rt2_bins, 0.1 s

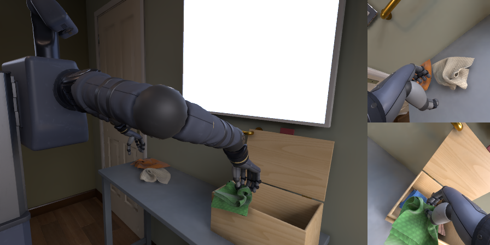R 426 -540 168, -3 1 -100, 100 -9 -3, 3, tips 14 43 122, 21 60 125, 5 61 124, -13 57 122, -28 58 109. L 503 130 153, 0 0 -100, -99 13 0, 62, tips 15 -8 124, 21 -85 125, 4 -85 125, -13 -86 121, -28 -89 109. Camera -224 -815 506, 77 62 -15, 63 -77 1

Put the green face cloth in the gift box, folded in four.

0 132 127 122 128 129 128 255 128 128 128 128 128 128 128 128 128 128 128 128 128 128 128 128 128 128 128 128 128 90 128 128 128 128 128 128 128 128 128 128 128 128 128 128 128
